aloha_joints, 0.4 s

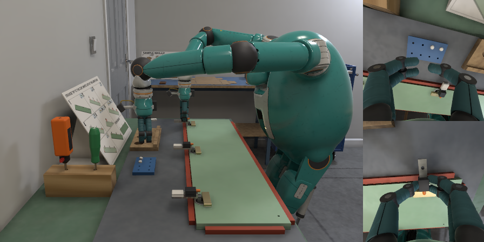R joints 105 48 -103 100 -82 64 -19, 456 -116 72, -1 -3 -100, -1 -100 3, 15, tips 0 -16 145, 12 16 146, -12 16 146. L joints 90 57 -82 58 -81 81 -61, 599 341 116, 0 0 -100, 17 -99 0, 16, tips 0 17 130, 12 -16 131, -12 -16 131. Torso joints 472. Base. Camera 498 1315 461, -2 -96 -27, -100 2 1
[1.578, 0.994, -1.434, 1.006, -1.415, 1.419, -1.071, 0.13, 0.000, 0.017, 0.130, 0.012, -0.016, 0.131, -0.012, -0.016, 0.131, 1.833, 0.838, -1.804, 1.745, -1.438, 1.117, -0.339, 0.12, 0.000, -0.016, 0.145, 0.012, 0.016, 0.146, -0.012, 0.016, 0.146, 0.472, 0.000, 0.000, 0.000]

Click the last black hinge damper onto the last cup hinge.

[1.575, 0.990, -1.435, 1.002, -1.414, 1.418, -1.073, 0.12, 0.000, 0.017, 0.129, 0.012, -0.016, 0.131, -0.012, -0.016, 0.131, 1.832, 0.839, -1.803, 1.743, -1.437, 1.117, -0.341, 0.13, 0.000, -0.018, 0.145, 0.012, 0.018, 0.147, -0.012, 0.018, 0.146, 0.473, 0.000, 0.000, 0.000]
